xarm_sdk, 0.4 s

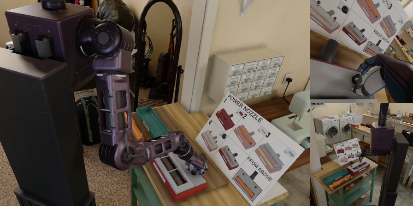R 213 -432 75, 0 0 -100, 36 -93 0, 31, tips 13 17 104, 20 61 106, 5 61 105, -8 34 56, -18 33 50. Base. Camera -481 -496 854, 78 29 -56, 37 -93 4
arm.set_servo_cartesian([212.6, -431.6, 75.0, -179.7, 0.2, 20.8])
arm.set_gripper_position(331)
arm.move_thumb(12.7, 17.4, 104.4)
arm.move_index(20.4, 61.3, 105.8)
arm.move_middle(5.5, 61.3, 105.5)
arm.move_ring(-8.2, 34.0, 55.8)
arm.move_little(-18.0, 32.9, 50.0)
base.move(0.0, 0.0, 0.0)

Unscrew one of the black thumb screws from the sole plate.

arm.set_servo_cartesian([213.0, -431.6, 74.7, -179.7, 0.1, 21.7])
arm.set_gripper_position(193)
arm.move_thumb(12.8, 23.5, 104.4)
arm.move_index(20.4, 53.1, 105.9)
arm.move_middle(5.5, 53.7, 105.0)
arm.move_little(-18.0, 32.9, 49.6)
base.move(0.1, 0.0, 0.0)
